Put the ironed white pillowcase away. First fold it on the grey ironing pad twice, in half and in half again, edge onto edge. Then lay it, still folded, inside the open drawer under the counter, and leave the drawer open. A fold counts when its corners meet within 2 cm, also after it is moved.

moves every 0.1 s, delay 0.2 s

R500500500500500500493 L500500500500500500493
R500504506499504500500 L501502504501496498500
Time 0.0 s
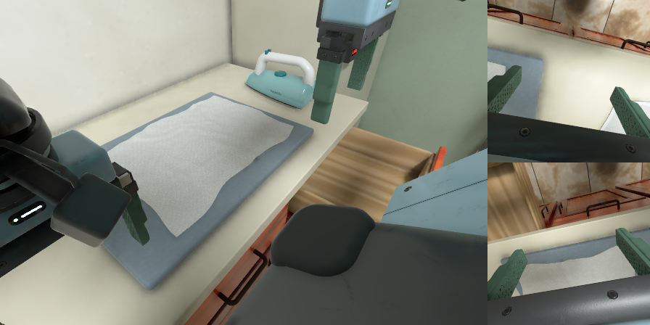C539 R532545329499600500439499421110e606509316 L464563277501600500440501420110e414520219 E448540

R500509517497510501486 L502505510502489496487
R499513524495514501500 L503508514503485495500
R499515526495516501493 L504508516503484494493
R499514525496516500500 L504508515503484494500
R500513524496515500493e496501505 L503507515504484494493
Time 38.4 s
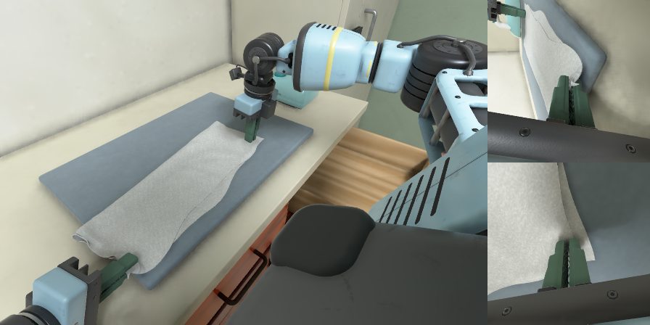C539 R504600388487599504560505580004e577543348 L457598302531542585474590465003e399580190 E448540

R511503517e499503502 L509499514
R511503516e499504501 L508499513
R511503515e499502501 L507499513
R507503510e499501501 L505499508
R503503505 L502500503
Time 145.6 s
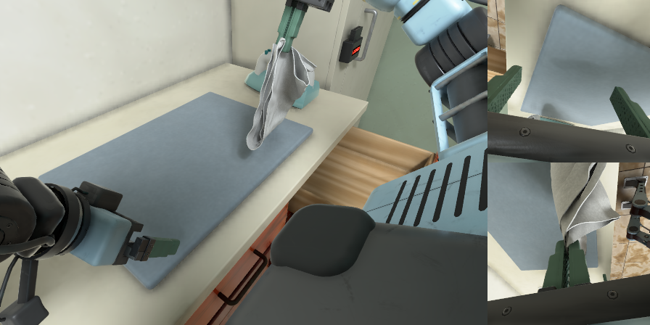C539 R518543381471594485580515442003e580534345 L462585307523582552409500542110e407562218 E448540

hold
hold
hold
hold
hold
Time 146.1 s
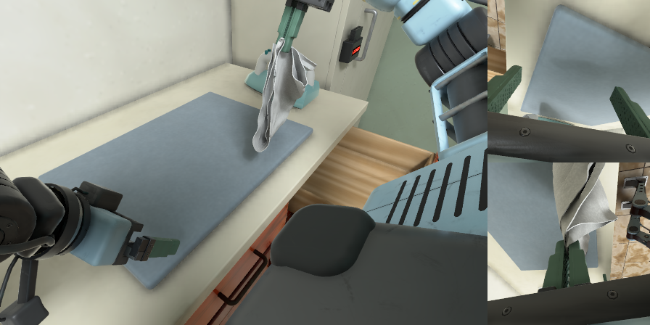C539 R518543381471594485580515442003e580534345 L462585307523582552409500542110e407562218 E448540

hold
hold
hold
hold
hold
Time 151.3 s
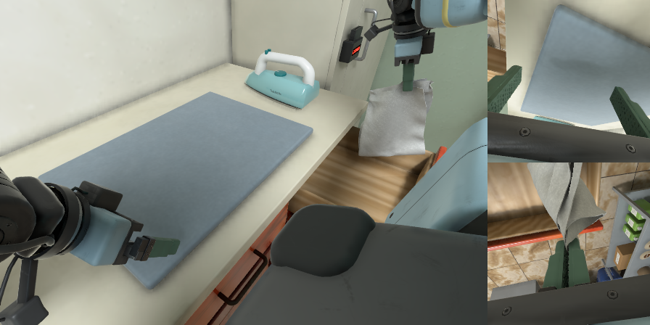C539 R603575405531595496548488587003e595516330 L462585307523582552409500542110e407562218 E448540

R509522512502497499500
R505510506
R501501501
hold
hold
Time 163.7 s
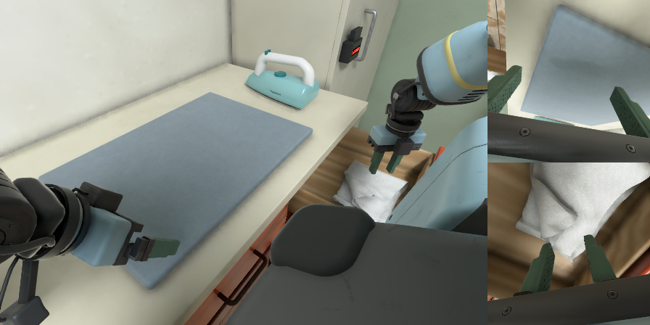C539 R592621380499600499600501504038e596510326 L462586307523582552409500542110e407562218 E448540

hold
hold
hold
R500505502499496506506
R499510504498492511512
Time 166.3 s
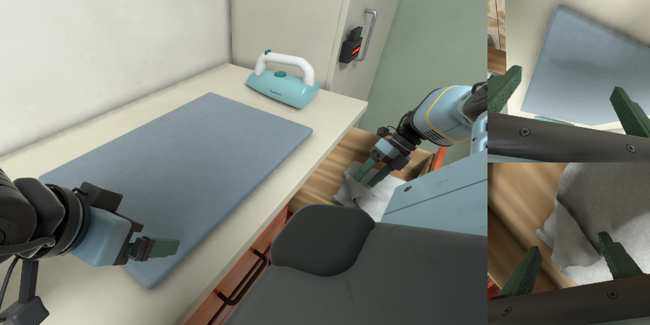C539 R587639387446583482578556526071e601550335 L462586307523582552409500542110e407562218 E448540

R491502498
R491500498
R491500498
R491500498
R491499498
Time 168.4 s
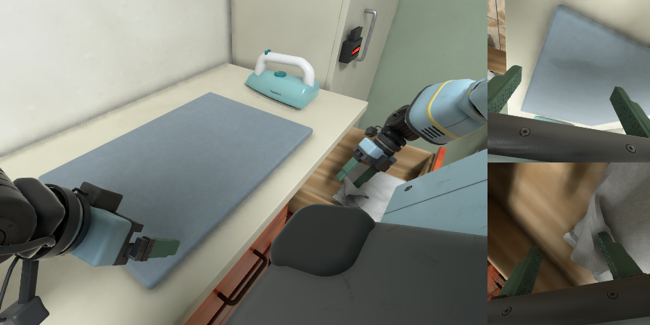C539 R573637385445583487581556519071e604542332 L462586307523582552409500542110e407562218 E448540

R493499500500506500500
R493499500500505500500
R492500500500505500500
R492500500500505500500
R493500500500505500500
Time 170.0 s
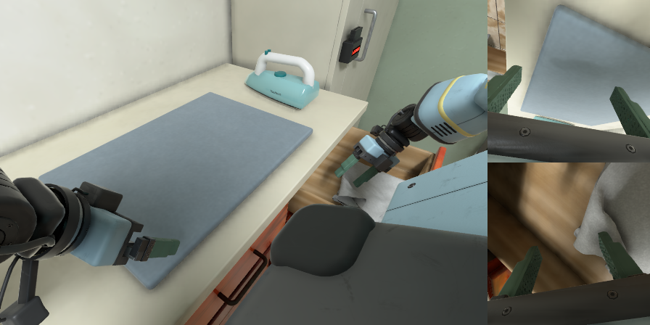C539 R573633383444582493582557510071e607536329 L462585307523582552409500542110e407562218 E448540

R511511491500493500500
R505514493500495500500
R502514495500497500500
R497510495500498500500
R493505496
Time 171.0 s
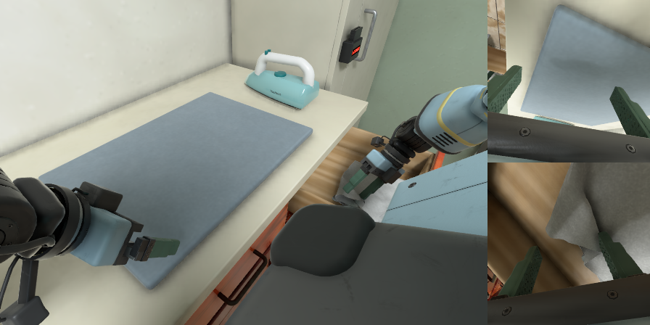C539 R576640376445582485579557522071e606539330 L462585307523582552409500542110e407562218 E448540

R491497500500505500500
R491496500500505500500
R491497500500505500500
R491498500500505500500
R490499501500505500500
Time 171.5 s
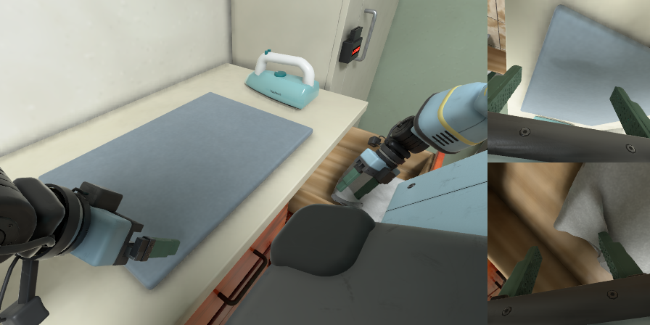C539 R571638375445583489581556516071e607536328 L462585307523582551409500542110e407562218 E448540

R490499502500505500500
R490500501500505500500
R490501501500504500500
R491501501500504500500
hold
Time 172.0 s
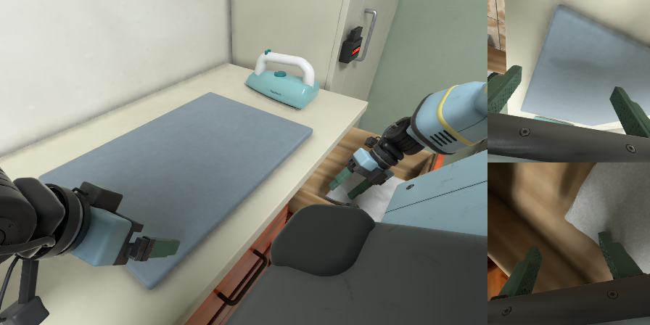C539 R566638376444583495582556508071e607535328 L462585307523582552409500542110e407562218 E448540

R498500500
hold
R500500500
R501499500
R502492500500500498500
R504485499501501495500
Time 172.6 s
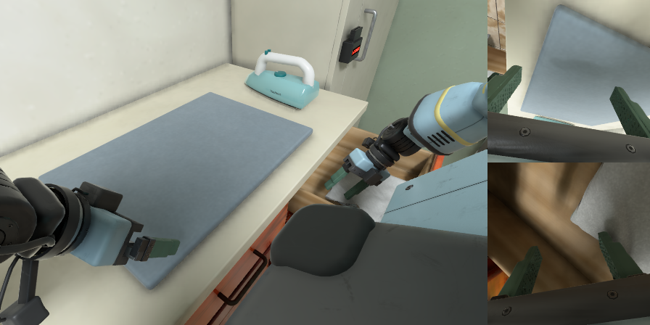C539 R564638376444583496582556506071e607534328 L462585307523582552409500542110e407562218 E448540

R509484496503502492500
R514488494505502490500
R518493492506503488500
R521496490508503487500
R523497489509504486500
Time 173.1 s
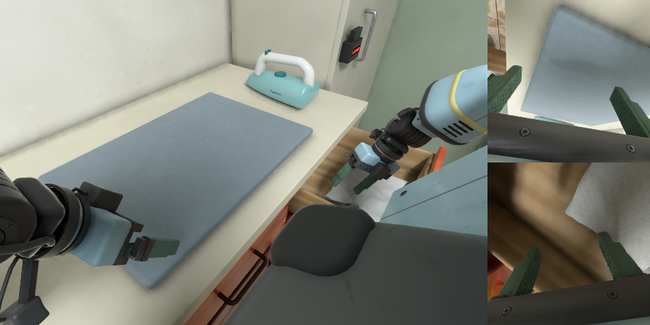C539 R569632374455589502589545507071e607525325 L462585307523582552409500542110e407562218 E448540

R523497489509504486500
R522497490508504486500
R522497490508504487500
R523497489509503487500
R521496490508503487500
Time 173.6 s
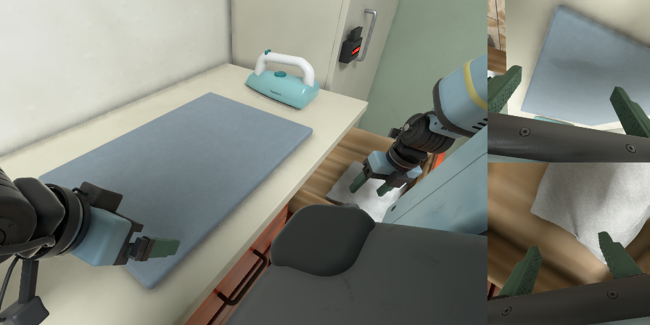C539 R581630368480596520598520505071e601510322 L462585307523582551409500542110e407562218 E448540

R513497494505502491500
hold
L500500500
hold
E499498
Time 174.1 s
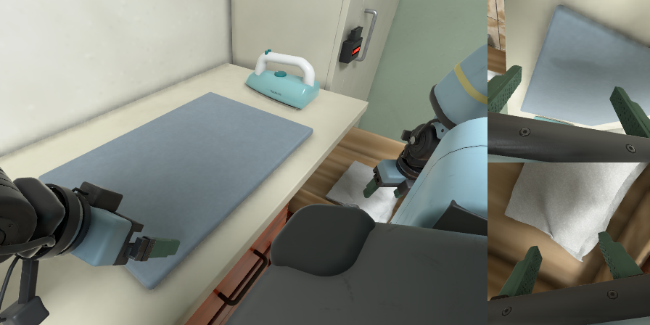C539 R588629365495595530600505502071e592503324 L462586307523582551409500542110e407562218 E448540

E493483
E482460
E474442
E474442
hold
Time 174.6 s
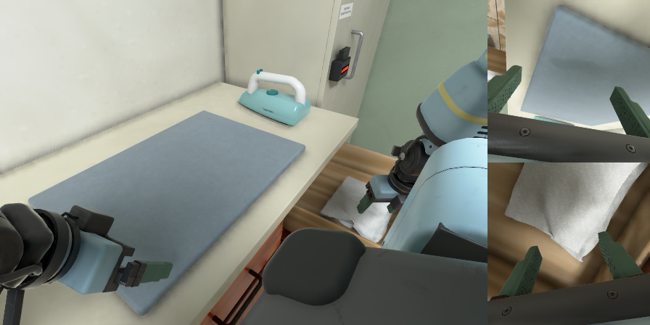C534 R583631368494595529600505506071e587505327 L459588305521582552408500538110e407564213 E445534

hold
hold
hold
hold
hold
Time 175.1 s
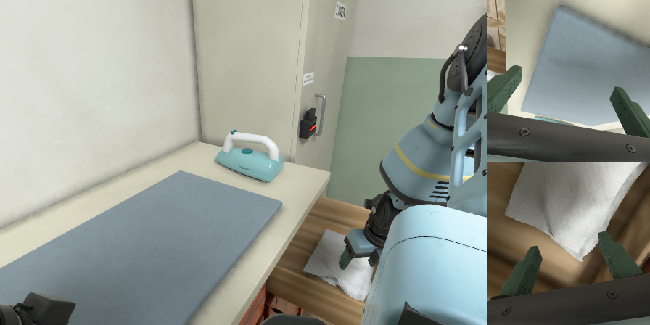C524 R572635373492595529599505514071e580509333 L453592301517582554405500531110e409568206 E441525

hold
R504502501497507498489
R508505503494513496480
R509506504493516495500
R508506504492516495490
R508505503492516495500
R508505503493516495490
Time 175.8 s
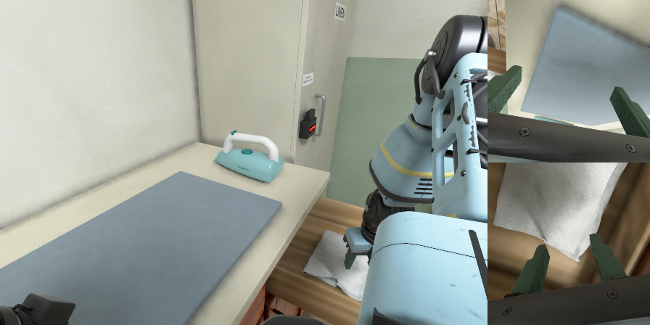C524 R574637374500597522600500498051e572509338 L453592301517582554405500531110e409568206 E441525

R508505503493516495500
R507505503493516495490
R507505503493515495500
R507505503492515495490
R508505503492516495500e487516510
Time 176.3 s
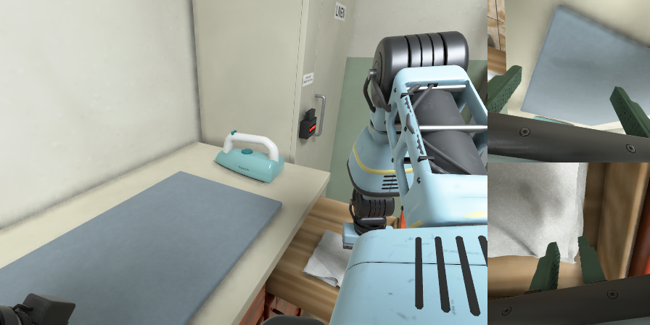C524 R579639376514599506594489469021e557514345 L453592301517582554405500531110e409568206 E441525

R507505502493516495489
R506506501493515495500
R506507501493514496500
R505509502496509497500
R505511502499503499500
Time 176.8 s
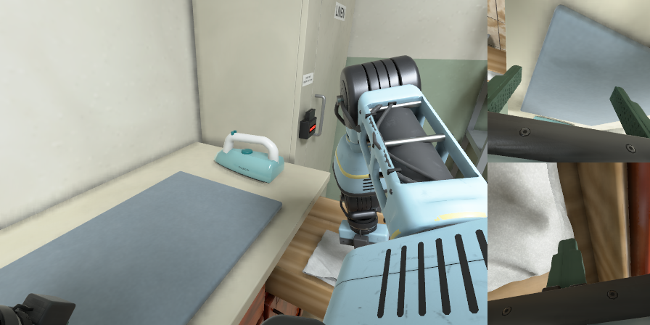C524 R583642377522597487580474446000e549523350 L453592301517582554405500531110e408568206 E441525

R504513501
R503513500
R502513501
R503513501
R502508500
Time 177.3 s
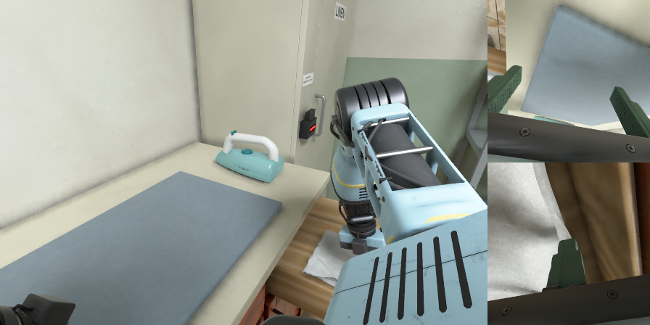C524 R585648378523596482575470441000e550530353 L453592301517582554405500531110e408568206 E441525

hold
hold
hold
R500500500495500494500
R500499500490500488500
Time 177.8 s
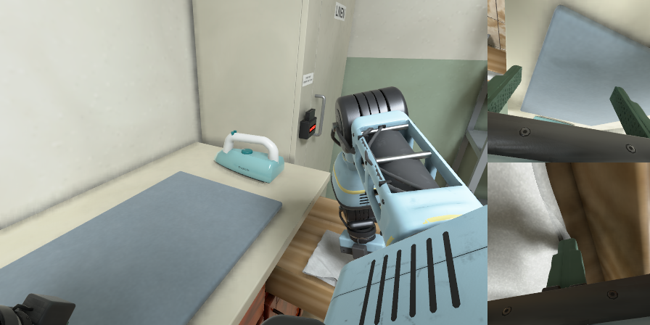C524 R586652378523596482575471441000e551533354 L453592301517582554405500531110e409568206 E441525

R499499500488500485500
R499500500489500486500
R500502500493500491500
R500504500
R500504499
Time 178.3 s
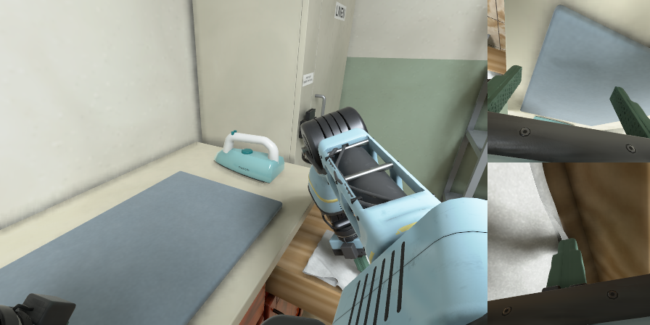C524 R586652378542584467566446448000e539543356 L453592301517582554405500531110e409568206 E441525

R500504500
R500503500
hold
hold
R500501500
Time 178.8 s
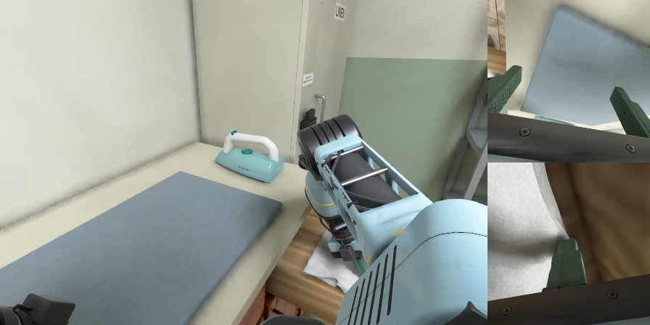C524 R586653378543583466566445448000e538546356 L453592301517582554405500531110e409568206 E441525

R500502500
R502502499
R503502498
R504502497
R504502497
R505502497
R505502497
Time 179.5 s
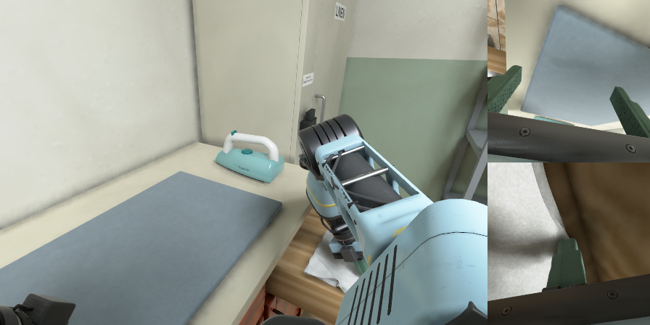C524 R587654377543584466566445448000e538546356 L453592301517582554405500531110e409568206 E441525

R504502497
hold
hold
hold
R499494499501500501500
R497486499502501502510
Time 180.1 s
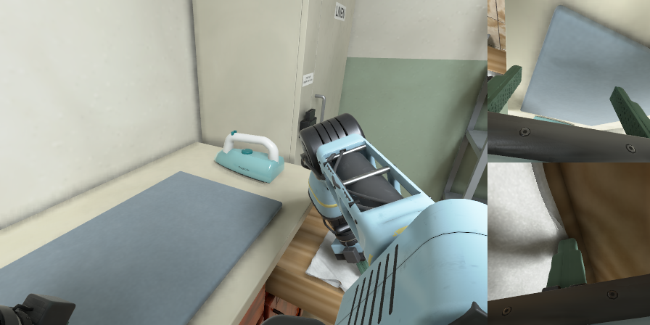C524 R588654377543584466566445448000e539546356 L453592301517582554405500531110e409568206 E441525

R495486498504504501507
R495490496506508500500
R495496494508512499500
R495500493510514498508
R495501493510515498500
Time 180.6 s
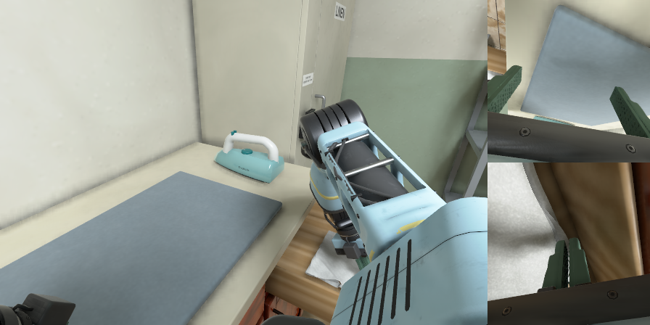C524 R586649376540586469563449441004e538539355 L453592301517582554405500531110e409568206 E441525

R495501493510515498504
R495502493510515498500
R495502493510515498503
R495501493510515497500
R495501493510514497504
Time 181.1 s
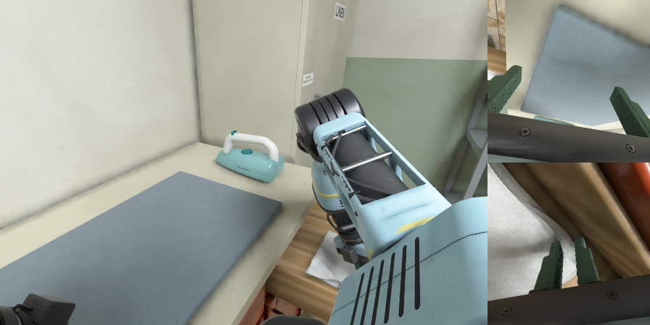C524 R584649372536590475542461418016e535535354 L453592301517582554405500531110e409568206 E441525

R495502493510514498500
R496502493510515498504
R496501493510515498500
R496501493510515498503
R495502493510515498500
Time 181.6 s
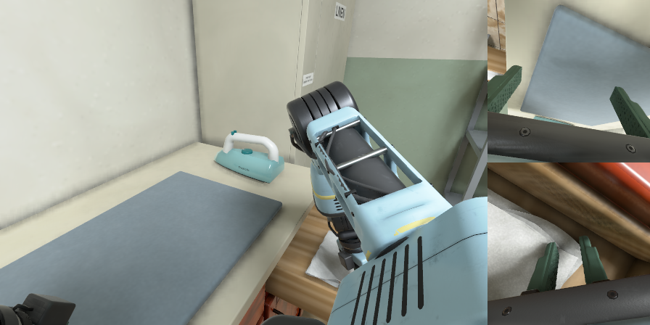C524 R581650368534592483515476404027e532532353 L453592301517582554405500531110e409568206 E441525

R495502493510515498504
R496501493510515498500
R496501493509513498500
R497501496505508499500
hold
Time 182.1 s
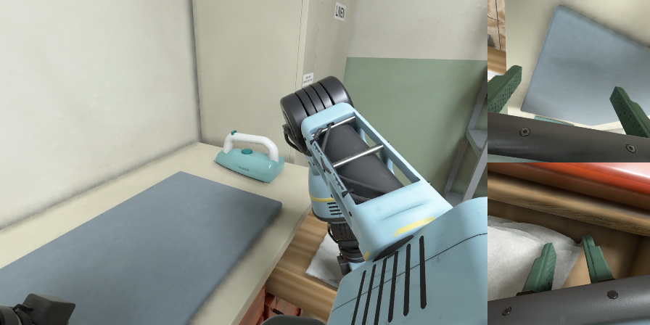C524 R579650364534594491487495401034e529530352 L453592301517582554405500531110e409568206 E441525

hold
R501500500500500500500
hold
R501502500
R501505500500500499497
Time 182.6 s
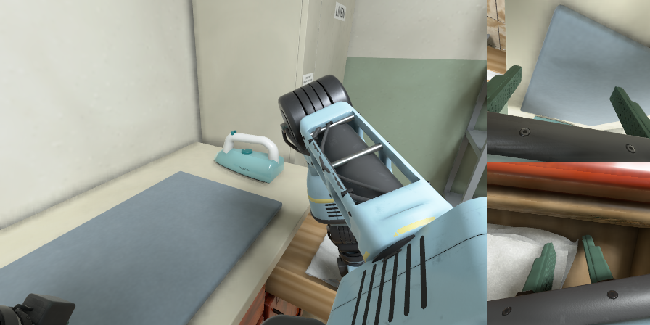C524 R578651363534594493479500402034e528530351 L453592301517582554405500531110e409568206 E441525

R502506500
R502506500500500499497
R502505500
R502505500500500499500
hold
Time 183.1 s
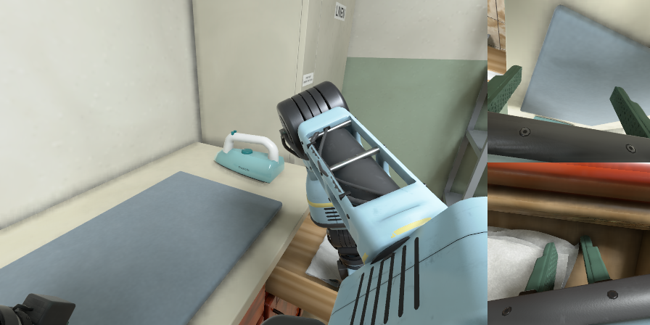C524 R579653363536593493479500402030e528532352 L453592301517582554405500531110e409568206 E441525

hold
R501502500
hold
R501501500499500500494
R501501501
R501502502499500500491
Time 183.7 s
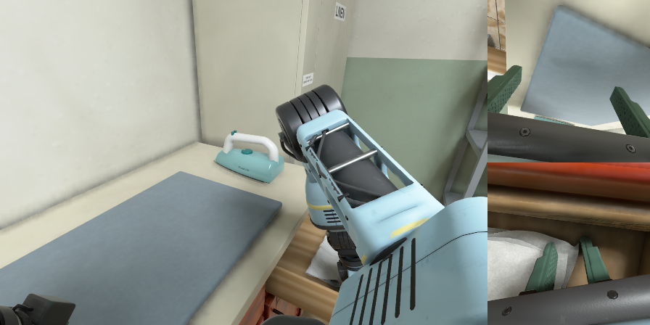C524 R580654363536593493480501402030e528534353 L453592301517582554405500531110e409568206 E441525

R501502503
R500501503500500500491
R501502503500500500491
R501502502500500500497
R501501503
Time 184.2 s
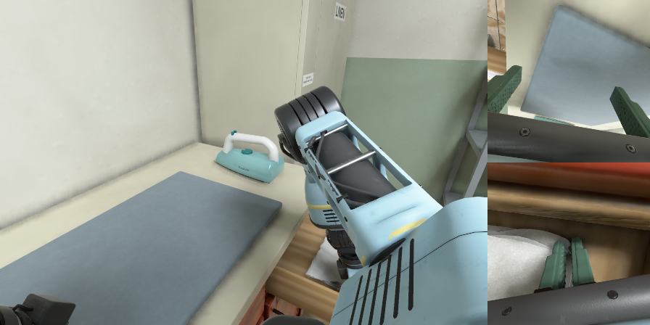C524 R580654365537593493480500402009e527534353 L453592301517582554405500531110e409568206 E441525

R501502503
R501502504
hold
R500502503
hold
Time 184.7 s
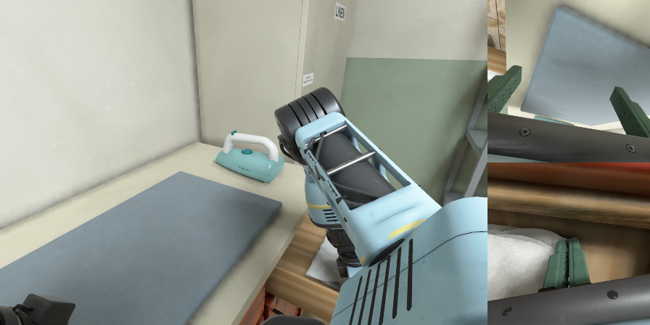C524 R580654366537593493480500402003e527535353 L453592301517582554405500531110e409568206 E441525

hold
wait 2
R500500499500500501505
R500499498500500501510
R500498498500500500500
R499497498500500500508
